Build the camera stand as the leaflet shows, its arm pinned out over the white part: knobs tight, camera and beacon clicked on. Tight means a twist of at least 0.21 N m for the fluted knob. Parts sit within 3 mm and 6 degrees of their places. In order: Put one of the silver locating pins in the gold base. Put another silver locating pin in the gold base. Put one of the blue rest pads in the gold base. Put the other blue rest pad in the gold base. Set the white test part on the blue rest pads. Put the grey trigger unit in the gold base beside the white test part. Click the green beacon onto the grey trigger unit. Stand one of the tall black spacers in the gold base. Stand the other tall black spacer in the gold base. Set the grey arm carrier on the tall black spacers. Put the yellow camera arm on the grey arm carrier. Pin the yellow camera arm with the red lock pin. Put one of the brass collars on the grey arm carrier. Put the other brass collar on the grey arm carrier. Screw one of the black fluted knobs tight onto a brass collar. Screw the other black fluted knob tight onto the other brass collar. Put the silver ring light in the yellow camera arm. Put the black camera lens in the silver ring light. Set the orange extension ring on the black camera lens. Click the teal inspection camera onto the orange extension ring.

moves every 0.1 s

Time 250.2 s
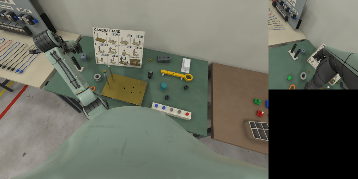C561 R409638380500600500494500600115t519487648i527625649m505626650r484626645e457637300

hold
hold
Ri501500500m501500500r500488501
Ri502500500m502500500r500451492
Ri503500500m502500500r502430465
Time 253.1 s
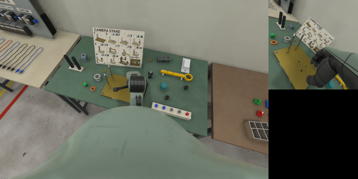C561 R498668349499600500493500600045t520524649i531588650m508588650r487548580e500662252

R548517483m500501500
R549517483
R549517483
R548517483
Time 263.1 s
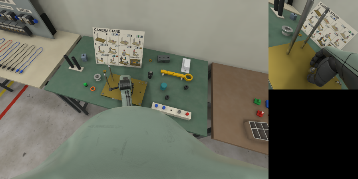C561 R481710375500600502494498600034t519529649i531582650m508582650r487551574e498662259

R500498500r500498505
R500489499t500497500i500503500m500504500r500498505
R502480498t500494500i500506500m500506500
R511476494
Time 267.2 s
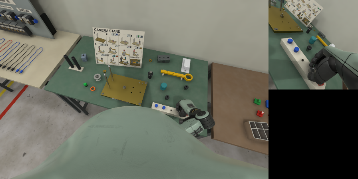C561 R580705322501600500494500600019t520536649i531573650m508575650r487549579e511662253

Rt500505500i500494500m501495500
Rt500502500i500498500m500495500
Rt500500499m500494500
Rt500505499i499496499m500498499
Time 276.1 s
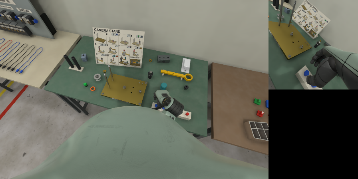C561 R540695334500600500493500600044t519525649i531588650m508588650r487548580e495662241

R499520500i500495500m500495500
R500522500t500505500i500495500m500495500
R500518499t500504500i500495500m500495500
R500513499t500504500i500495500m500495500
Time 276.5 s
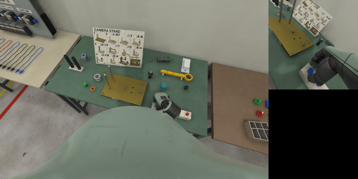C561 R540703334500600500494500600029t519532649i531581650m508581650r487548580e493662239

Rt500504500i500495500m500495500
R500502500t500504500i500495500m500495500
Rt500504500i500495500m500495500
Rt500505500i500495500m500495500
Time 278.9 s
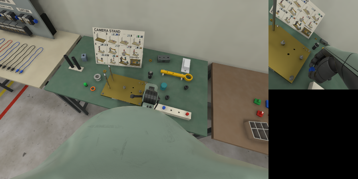C561 R522695349500600499528501596013t519540649i530571650m508572650r487551567e497662239

R469497528501515500500
R468499530501516500500
R470504532500517501500
R472508534500517501500
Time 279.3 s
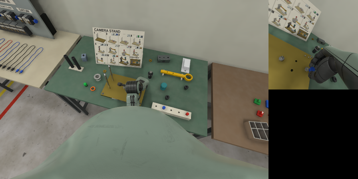C561 R508695362500600500551500586013t519540649i530571650m508572650r487551567e499662252

R475513533501517500500
R478517529501517500500
R484517521500513501500
R491514513500508501500
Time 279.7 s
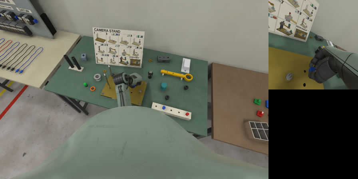C561 R499702374500600499570500571013t519540649i530571650m508572650r487551567e496660267

R496508506
R499502502
hold
hold
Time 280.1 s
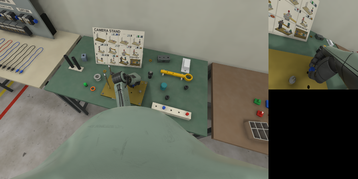C561 R498704376500600500572500569013t519540649i530571650m508572650r487551567e495660269

hold
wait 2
R500501500
R500503500
R500505499
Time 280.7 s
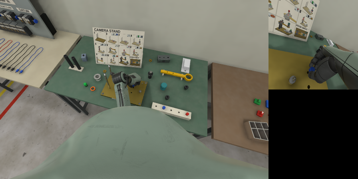C561 R498704376500600500572500569013t519540649i530571650m508572650r487551567e495660269

R500506499501501499500t500514496i499492497
R500506500
R500505500
R500505500
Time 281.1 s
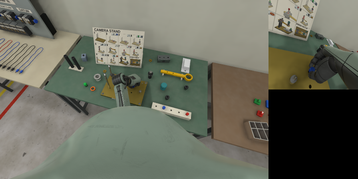C561 R498707376500600501573499568012t518540649i531570650m508572650r487551567e495660268

R500506500
R500506500
R500505500
R500505500
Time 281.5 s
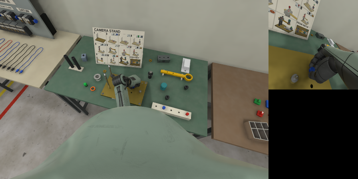C561 R498710376501600501573499568012t518540649i531570650m508572650r487551567e495660268

R500505500
R500503500
R500500500
hold
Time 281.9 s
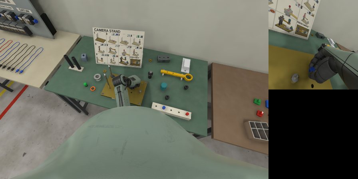C561 R498710376500600501573499568012t518540649i531570650m508572650r487551567e495660268

hold
Rt503514496i499494498
hold
hold
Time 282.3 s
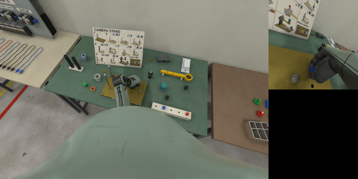C561 R498710376500600501573499568012t518540649i531570650m508572650r487551567e495660268

R500500500t502509498i499496499m500495499
R500499500t500502500i500499500m500499500
Rt500499500i500500499m500501500
Ri500501500
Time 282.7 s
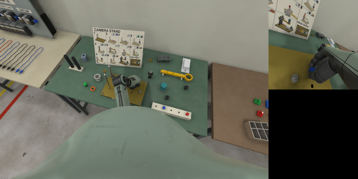C561 R498710376500600501573499568015t518538649i531571650m508573650r487551567e495660267

Rt500500499
Rt500499500i500501500m500501500
Rt500496500i500504500m500504500
Rt500493500i500509500m500509500r500498504
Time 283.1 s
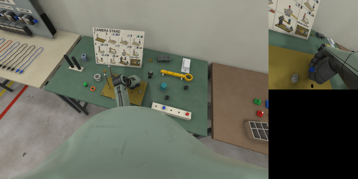C561 R498710376501600501573499568019t518536649i531573650m508575650r487551567e495660267

Rt501493500i500509500r500497507
Rr500497508
Rr500499507
R500498500t501500500r500500505
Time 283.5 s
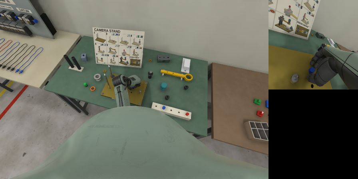C561 R498710376501600501573499568033t519530649i531582650m508583650r487548576e495660268

R502490499t500497500i499504500m501503500
R506482496500501500500t500494500i499506500m501506500r500500502
R519481486500505500500
R532484475500508500500i500503500m500503500
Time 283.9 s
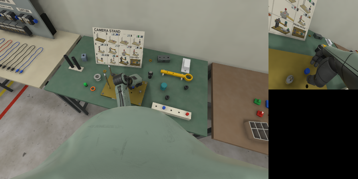C561 R502704373501600501575499566043t519525649i530587650m509588650r487548580e496661265

R539489469499510500500
R541492468499510500500
R541493467500511500500
R540493467499511500500
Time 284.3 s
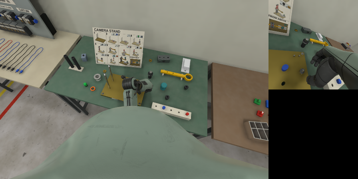C561 R519700359500600501584500554046t519524649i530589650m508589650r487548580e499662255

R540492467499511499500
R540492466499511499500
R539491466499511499500
R539491466499511499500
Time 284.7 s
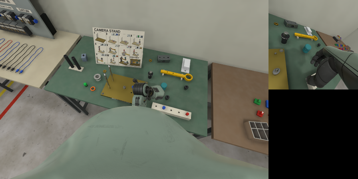C561 R537696345500600500592500539046t519524649i530589650m508589650r487548580e499663247

R538492467499511499500
R536493470500510499500
R527497478500508499500
R517502486499505500500
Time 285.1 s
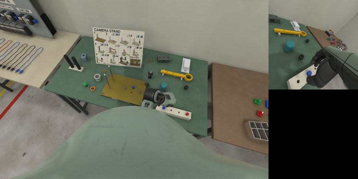C561 R552693332499600501597500526046t519524649i530589650m508589650r487548580e498662242

R508503494
hold
hold
R500500500500500499500
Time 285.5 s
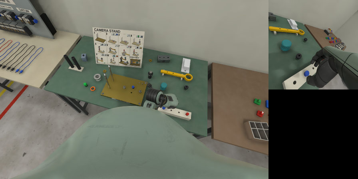C561 R554694330499600500597501524046t519524649i530589650m508589650r487548580e498662242

hold
hold
hold
R500506500500501500500t500505500i500497500m500496500
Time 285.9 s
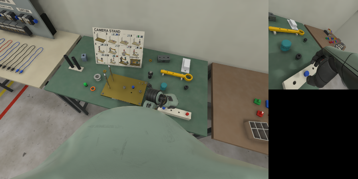C561 R554694330500600500597500524045t519524649i530588650m508589650r487548580e497662241

R500513500t500506500i500496500m500494500
R499519499t500506500i500496500m500494500
R499522499t500505500i500496500m500494500
R500519499t500504500i500496500m500494500
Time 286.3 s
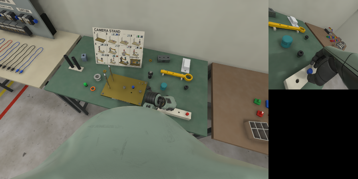C561 R553702330500600500597500523031t519531649i530583650m508580650r487548580e497662240

R500513500t500504500i500496500m500494500
R500506500t500504500i500496500m500494500
Rt500504500i500496500m500494500
R500500500t500504500i500496500m500494500
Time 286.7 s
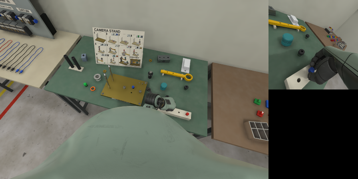C561 R554705330500600500597500523020t519536649i530578650m508573650r487548580e497662239

Rt500505500i500496500m500494500
Rt500502500i500496500m500499499
Rt500499500i500496500
Ri500495500
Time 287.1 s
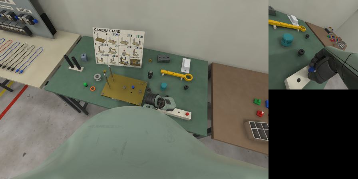C561 R554705330500600500597500523017t520536649i530573650m508572650r487548580e497662239

Ri500495500
Rt500503499i500500499
Rt501509498i500499499m500498499r500501499
Rt501513497i499497499m499495499r500500496
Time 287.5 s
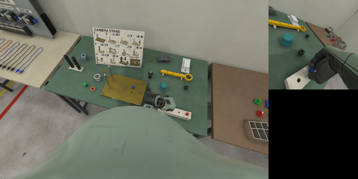C561 R554705330500600500597500523014t520538649i531573650m508571649r487548579e497662239

Ri499495499
Rt501509497m500495498r500500496
Rt501509498r500500497
R500499500m500496498r500500497
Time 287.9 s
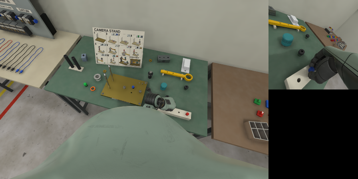C561 R554705330500600500597500523013t520539649i531572650m508570649r487548574e497662239

R500491501r500501497
R497483502r500501497
R484482509
R471485517t501510497i499494498r500501497
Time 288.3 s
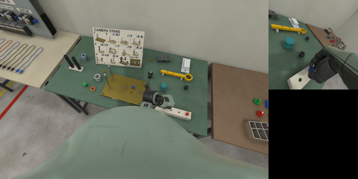C561 R549698333500600500597500523013t520539649i531572650m508570650r487549571e497662240

R462490522t501511497m500495498
R456496525t501513496i499493497r500501498
R454500526m500494497r500502498
R455502526i499493498
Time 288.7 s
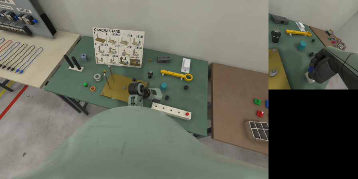C561 R530697343501600500597499523013t520539649i531572649m508570649r487551567e499663248

R455504526
R455505526
R455506527
R456507527
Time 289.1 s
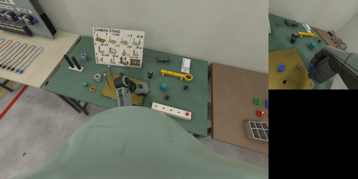C561 R510699355501600500597499523013t520539649i531572650m508570649r487552567e497662260

R458508526
R462509524
R472509518
R483509511
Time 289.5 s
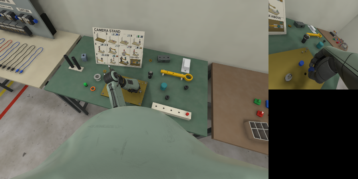C561 R496703364501600500597499523013t520539649i531572650m508570649r487552567e492659271

R493505504
Rt501511497i499494498m499495498
Rt500509497m499496498
R500500500
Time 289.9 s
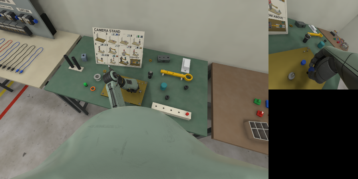C561 R495704365500600500597500523013t519539648i531572650m508570649r487552567e491659272

Rt501509498
Ri499495499m500497499
hold
hold
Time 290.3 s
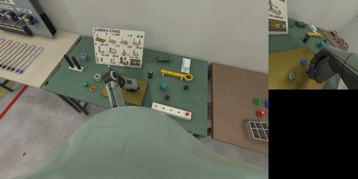C561 R495704365500600500597500523013t519539649i531572650m508570649r487552567e491659272

hold
R500501500
R500504500
R500505500501500500500
R500505499
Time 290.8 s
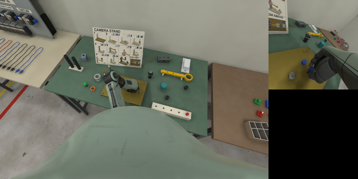C561 R495705365500600500597500523013t519539649i531572650m508570649r487552567e492659272

R500506499
R500506499
R500505499
R500505500
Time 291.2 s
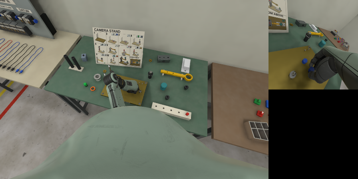C561 R495708364500600501597500523013t519539649i531572650m508570649r487552567e492659271

R500506500
R500506500
R500506500
R500504500i498494498
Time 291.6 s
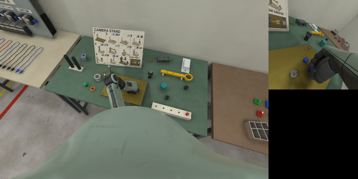C561 R495710364500600501597500523013t519539649i531572650m508570649r487552567e492659271

hold
Rt501510497i499493497m500496498
Rt501512497m500495498
Rt502513496i499492497
